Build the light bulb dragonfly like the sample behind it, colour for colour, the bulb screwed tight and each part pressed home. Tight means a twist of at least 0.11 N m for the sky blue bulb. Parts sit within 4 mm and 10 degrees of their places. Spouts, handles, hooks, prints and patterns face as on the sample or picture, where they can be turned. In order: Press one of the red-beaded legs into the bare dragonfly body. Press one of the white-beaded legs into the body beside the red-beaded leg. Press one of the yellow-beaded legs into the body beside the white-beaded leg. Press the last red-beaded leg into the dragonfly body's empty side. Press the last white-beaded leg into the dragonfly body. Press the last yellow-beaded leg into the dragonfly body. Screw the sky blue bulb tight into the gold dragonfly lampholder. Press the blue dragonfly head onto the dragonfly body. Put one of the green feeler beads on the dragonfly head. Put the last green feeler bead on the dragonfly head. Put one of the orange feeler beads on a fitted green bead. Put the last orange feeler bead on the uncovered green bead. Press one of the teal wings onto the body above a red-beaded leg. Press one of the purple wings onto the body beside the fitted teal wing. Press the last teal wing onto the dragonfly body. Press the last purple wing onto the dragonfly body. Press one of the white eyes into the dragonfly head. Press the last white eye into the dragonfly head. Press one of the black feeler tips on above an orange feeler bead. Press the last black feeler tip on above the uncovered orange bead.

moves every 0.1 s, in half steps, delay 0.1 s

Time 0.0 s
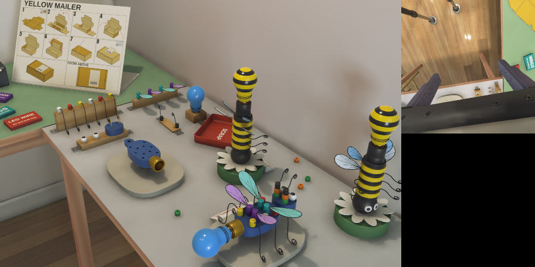C531 R347606491499600501440499580110e271589463

hold
B504502500
B513506500
B526511500
B538516500
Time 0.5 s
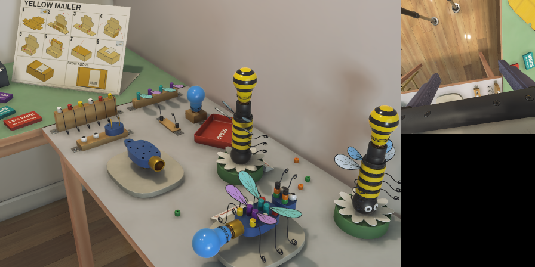C531 R350606495499600501440499580110e274589468

B548521500
B554524500
B558525500
B558525500
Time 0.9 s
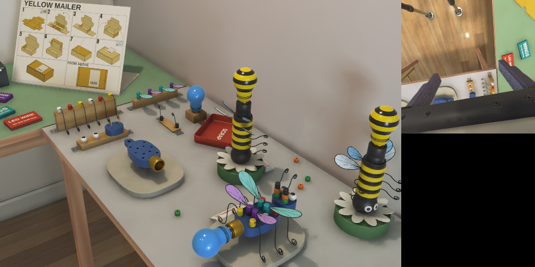C531 R362606516499600501440499580110e285589489

B555524500
B548521500
B538517500
B526512500
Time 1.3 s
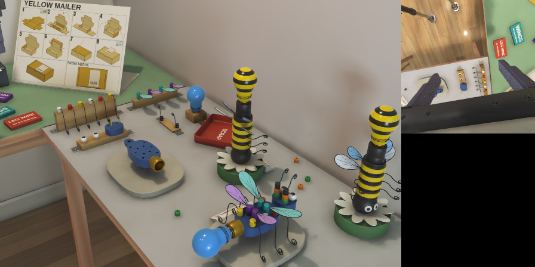C531 R373606536499600500440499580110e297589509

B514506500
hold
hold
hold
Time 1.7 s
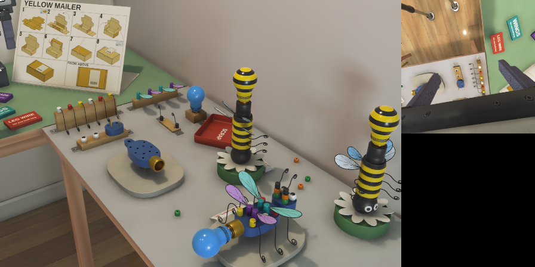C531 R375606539499600501440499580110e298589512

hold
hold
hold
hold
R502500504500504500500e499494498
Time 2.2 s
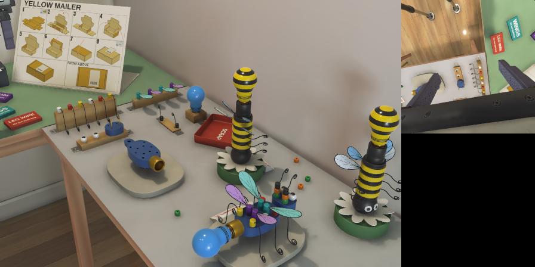C531 R375606539499600501440499580110e298589512

R506500508500512500460e501482497
R517500518500528500460e505468502
R528504531498546501460e513454509
R536518543499562503500e521440512
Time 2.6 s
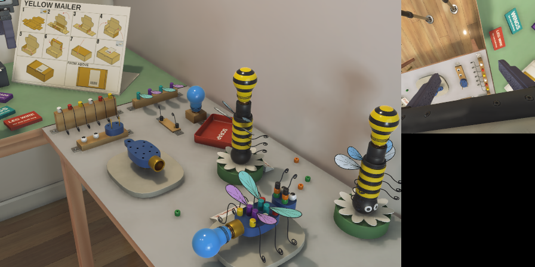C531 R378606543499600500456500590102e300583513

R541538549501572502460e525434510
R544562552500576500460e526452517
R545580554500578500460e529500539
R545590554503578501460e533544555
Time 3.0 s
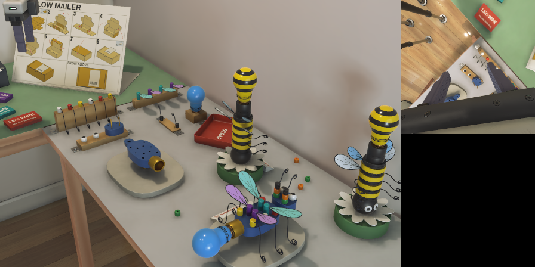C531 R387618553497600500509500600059e306575518

R545594554503580501463e534562559
R545594554503578501500e536560554
R544592552503576501500e538558548
R540590548503568501500e534556539
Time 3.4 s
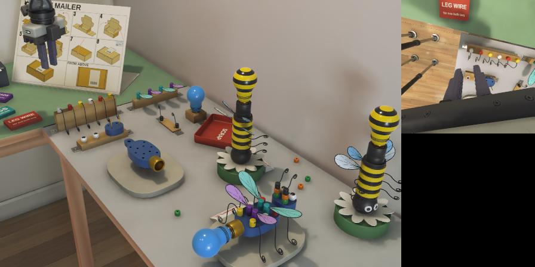C531 R396637564496600502561500580022e314587529

R534584539503558501500e533550533
R523564525502538499500e523534520
R513538514502520499500
R504516505502508499500
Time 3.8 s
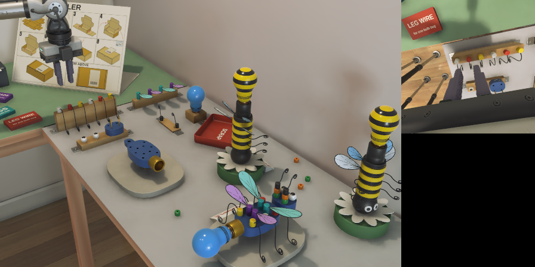C531 R401651570497600504581500558022e318594534

R503504501
hold
hold
R500544496
R501582493
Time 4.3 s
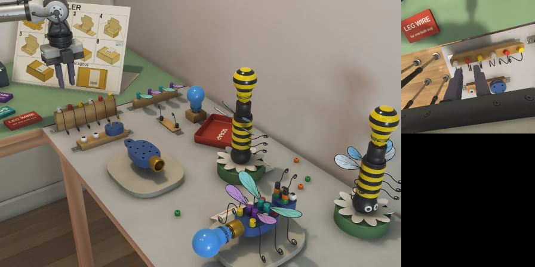C531 R401651571497600505582500557022e318596534

R501572493
R501530497
R499506498
hold
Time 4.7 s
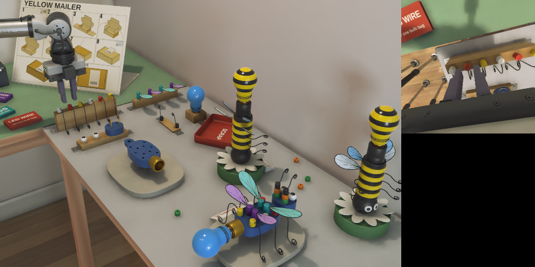C531 R401663569497600505582500557022e318601534

hold
hold
R500502500
R498506501
R499510503
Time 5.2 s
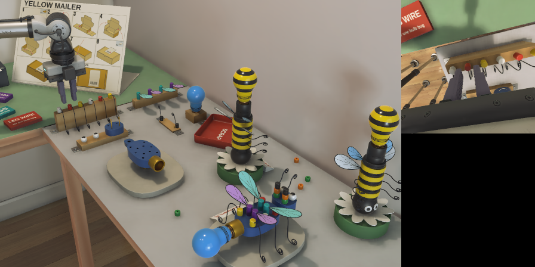C531 R401664569497600505582500557022e318602534

R501512502
R500512500
R500512500
R500512500e500502500
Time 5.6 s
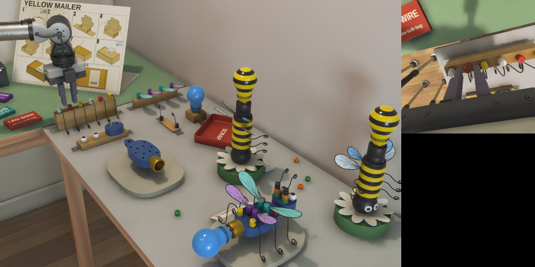C531 R401666570497600505582500557022e318603534

R500512500e500500500
R498512501500498500500e500500500
R498512501
R500512500
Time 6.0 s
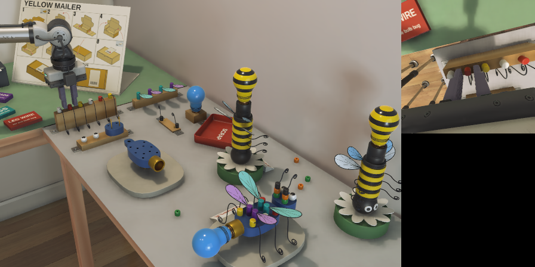C531 R401669570497600504582500558022e318603534

R500512500
R500512500
R500512500
R500500500
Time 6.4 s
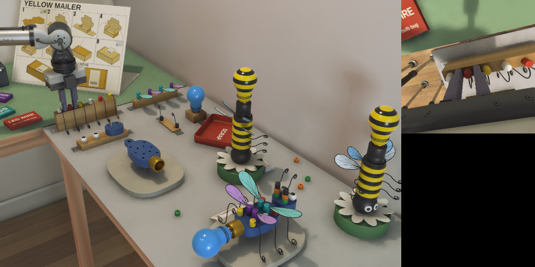C531 R401670570497600505582500558022e318604534

hold
hold
hold
hold
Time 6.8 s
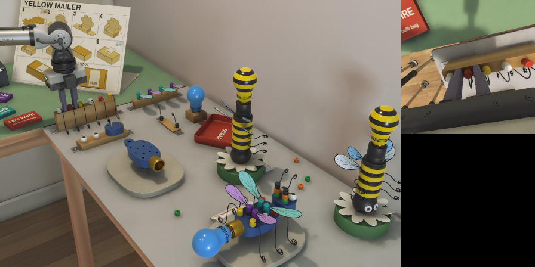C531 R401670570497600504582500558022e318604534

hold
R500498500
R500494500500500500479
hold
hold
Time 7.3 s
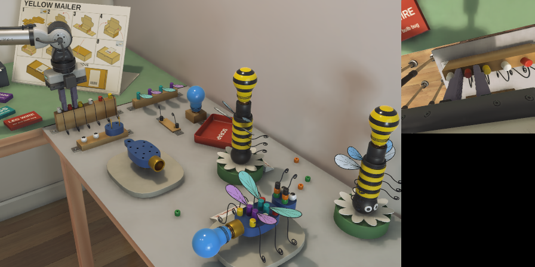C531 R401669570497600504582500558022e318604533

hold
hold
hold
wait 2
R500490500
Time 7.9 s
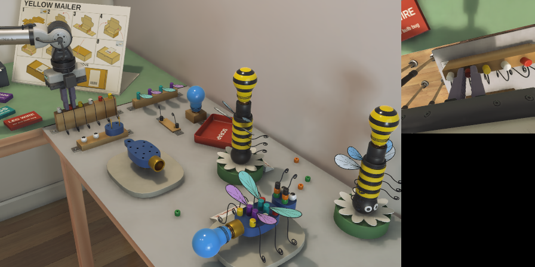C531 R401670570497600504582500558011e318604533

R503474496500502500500
R511450486500510500500
R525434473500522500500
R547442449497542499500e519468518
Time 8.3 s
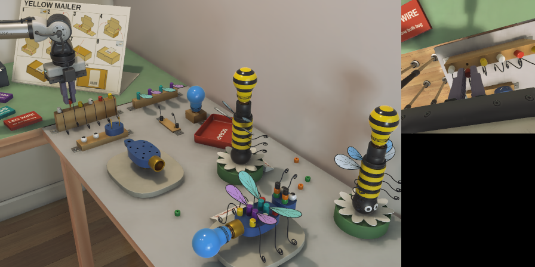C531 R404660567498600505586500552011e319600534

R566466429497558499500e533478529
R580486416497572499500e548492533
R584496410497578499500e560504538
R587500407497580499500e570504540
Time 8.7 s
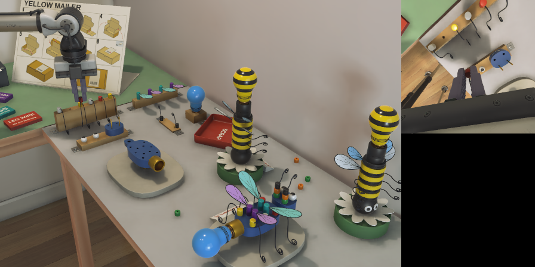C531 R419656550499600504600500505011e328597541

R587500407497580499500e581502542
R587500408497578499500e592502541
R587500408497578499500e602502538
R585500407498580501500e613502533
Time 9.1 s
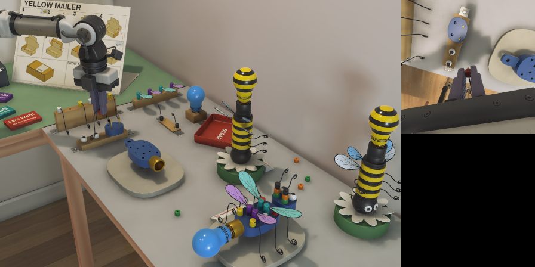C531 R437656531501600502586500450011e347597549

R583500408498578501500e618502526
R575500419498570501500e610502517
R564500433498558501500e595502511
R541500456498538501500e563502503
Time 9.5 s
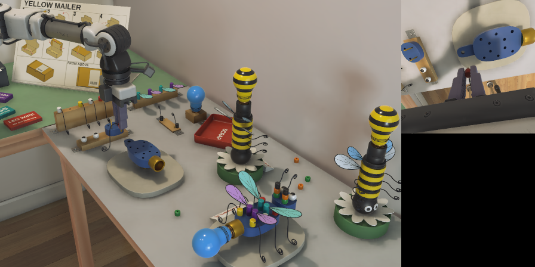C531 R452656513500600501551501414011e371597553

R522500476497520499500e531502501
R507500492
R503500496
R500500500500500500500
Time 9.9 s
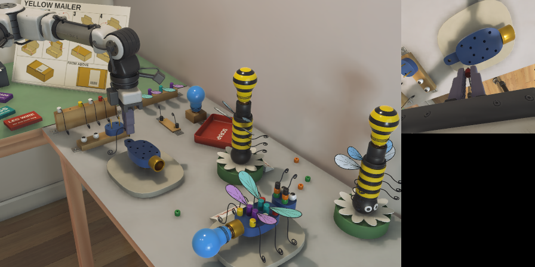C531 R455656510500600500543500410011e375598553

hold
hold
R500504500
R502510499
R501512497
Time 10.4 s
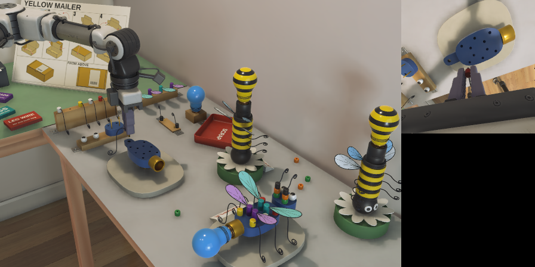C531 R455657510500600500542500409011e375598553

R501512497
R500512500
R500512500
R502512499
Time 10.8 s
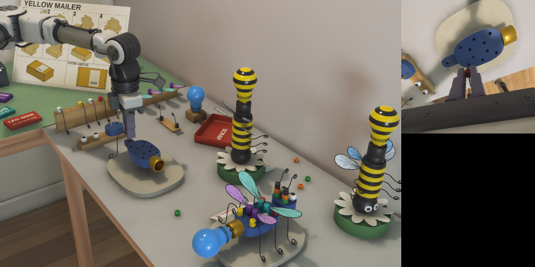C531 R456659510500600500542500409011e375600553

R501512497
R501512497
R502512499
R500512500
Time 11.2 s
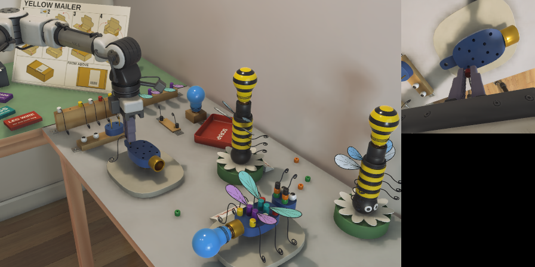C531 R456662509500600500542500409011e376601553

R500512500
R500512500
R500512500
R500512500
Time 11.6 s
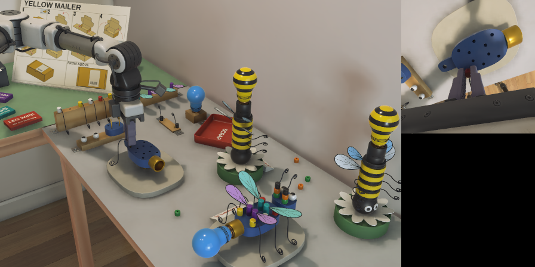C531 R456664509500600500542500409011e376602553

R500512500
R500510500
R500510500
R500512500
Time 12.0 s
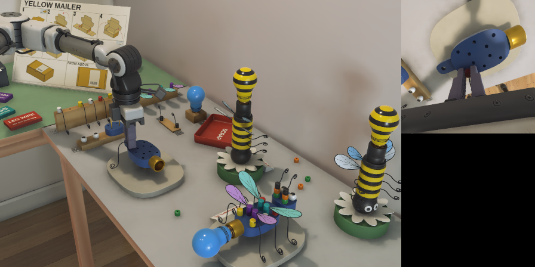C531 R456666509500600500542500409011e376603553

R502516499
R502520499
R500526500
R500530500
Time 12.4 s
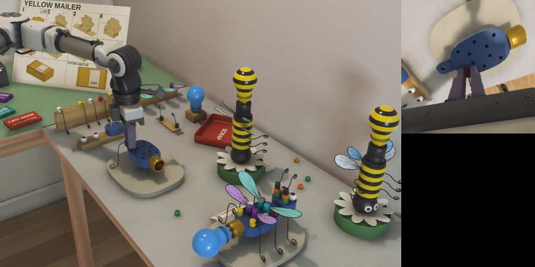C531 R456666509500600500542500409011e376604553

R500536500
R502540499
R500538500
R503504501
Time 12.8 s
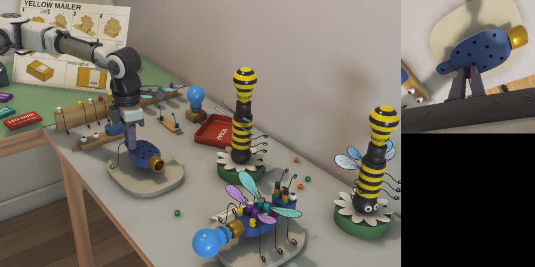C531 R456667509500600501542501409011e376604552

R503504501498500501500
hold
hold
hold
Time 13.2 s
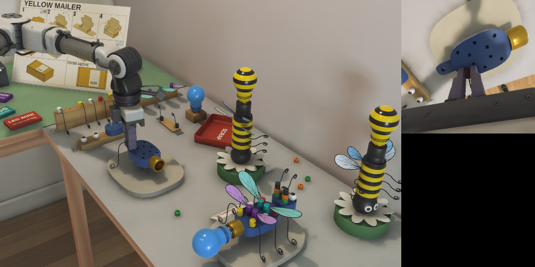C531 R456667509500600500542500409011e376604552

hold
R500500500
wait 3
R500502500500500500510
R500502500500500500507
hold
hold
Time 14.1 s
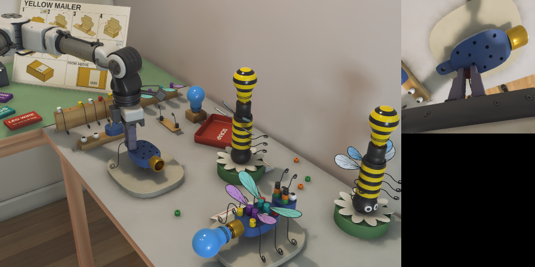C531 R456667509500600500542500409021e376604552

R501500502
R500496500
R500488500
R499478498
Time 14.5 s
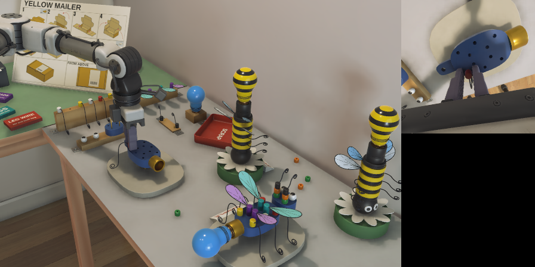C531 R456666509500600500542500409018e376604553

R499474498
R499482498
hold
hold
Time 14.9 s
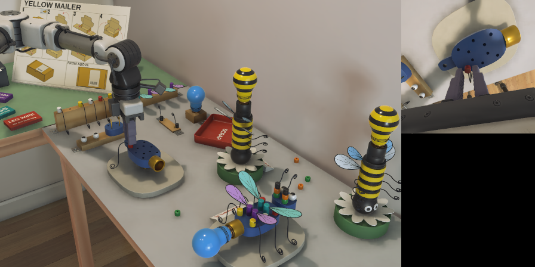C531 R456662509500600500542500409018e376602553

R498500501500500500490
hold
R500500500
hold
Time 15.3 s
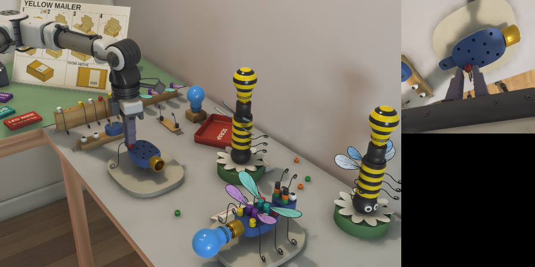C531 R456662509500600500542500409013e375602553

hold
hold
R500502500
R500508500
R500514500
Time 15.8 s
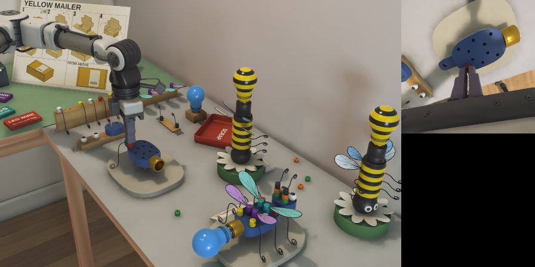C531 R456663509500600500542500409005e376603553

R500516500
R500518500
R500524500
R500530500
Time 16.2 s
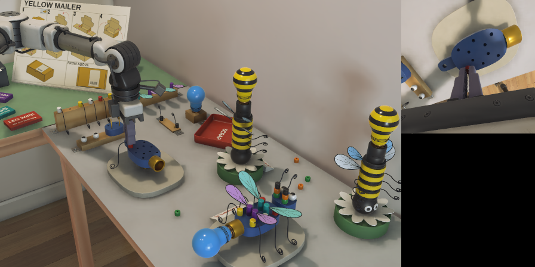C531 R456663509501600501542500409005e376603553

hold
hold
R500522500
R500512500
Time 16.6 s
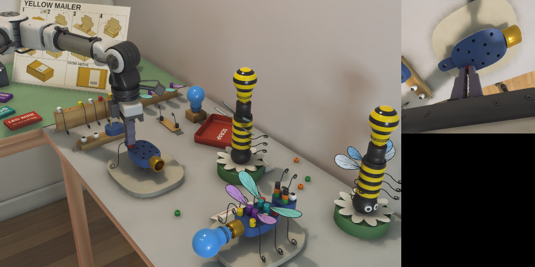C531 R456663509501600501542500409005e376603553

R500502500
R500492500
R500490500
R500492500
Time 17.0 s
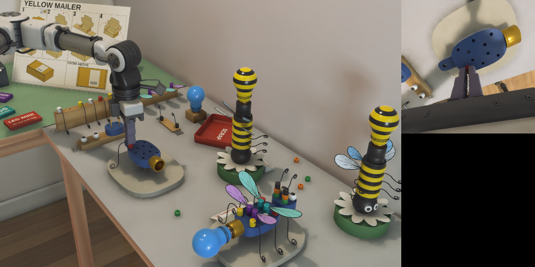C531 R456662509500600500542500409005e376603553

hold
hold
R494490507500496500500
R483482515500486500516e474484501
R459484535500468500500e442488498
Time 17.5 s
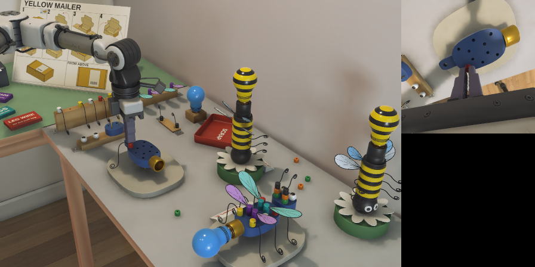C531 R455661510500600500544500410005e373601553

R438494556502448499500e409492494
R418500576502432499500e382500484
R405500584502422499500e370500472
R398500589502418499500e365498462
